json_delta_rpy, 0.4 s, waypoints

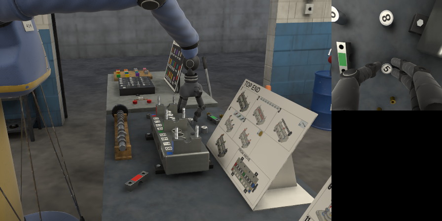R 822 -29 32, 1 0 -100, -96 -27 -1, 24, tips 0 -25 177, 15 21 178, -15 23 179. Base. Camera 561 -1335 513, 10 94 -31, 99 -11 -2

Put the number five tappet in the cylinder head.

{"arm": {"position": {"x": 0.4, "y": 0.3, "z": 20.7}, "rotation": {"roll": -0.1, "pitch": 0.1, "yaw": 0.0}, "grip": 0.03, "thumb": {"thumb_x": 0.0, "thumb_y": 11.0, "thumb_z": -4.0}, "index": {"index_x": 0.0, "index_y": -5.9, "index_z": -2.4}, "middle": {"middle_x": 0.0, "middle_y": -10.0, "middle_z": -3.5}}}
